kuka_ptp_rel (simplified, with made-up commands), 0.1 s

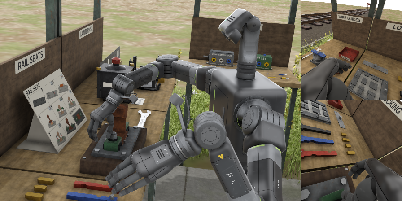R joints 87 67 -93 114 72 -49 23, 468 -240 136, 0 1 -100, 87 50 0, 40, tips 20 23 124, 24 77 125, 6 77 126, -10 40 66, -21 39 59. L joints 22 53 30 120 68 -97 57, 418 404 319, 32 -56 -77, -87 -50 0, 96, tips 15 12 123, 21 -106 124, 4 -106 125, -13 -107 122, -28 -104 102. Torso joints 296. Base. Camera 522 1281 794, -15 -94 -31, -99 14 6

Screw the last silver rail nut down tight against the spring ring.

R: PTP_REL {A1 -0.16, A2 1.07, A3 0.10, A4 0.07, A5 0.74, A6 0.28, A7 -1.29}
R: GRIP(41.2)
R: SET_thumb({thumb_x -1.4, thumb_y -0.9, thumb_z 0.1})
